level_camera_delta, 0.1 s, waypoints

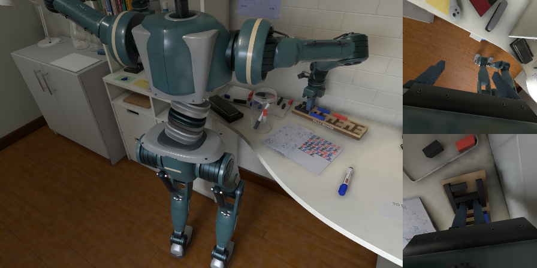R 477 720 1055, 0 100 0, 72 0 70, 16. L -269 402 1189, 0 100 0, 92 0 -38, 110. Base. Camera 756, -3 63 78, 100 5 0

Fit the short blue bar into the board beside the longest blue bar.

R500485500499500500499 L500499500 B501500500
